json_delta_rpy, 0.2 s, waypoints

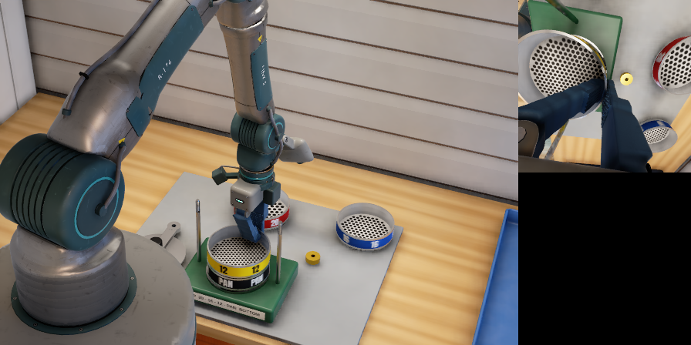R 447 -245 100, 0 1 -100, 88 -47 0, 3. Base. Camera -833 -267 1203, 80 1 -60, 3 -100 2

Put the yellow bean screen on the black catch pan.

{"arm": {"position": {"x": -0.6, "y": 0.4, "z": -2.3}, "rotation": {"roll": 0.0, "pitch": 0.1, "yaw": 0.0}, "grip": 0.23}, "base": {"forward": -0.1, "left": 0.0, "turn_left": 0.0}}
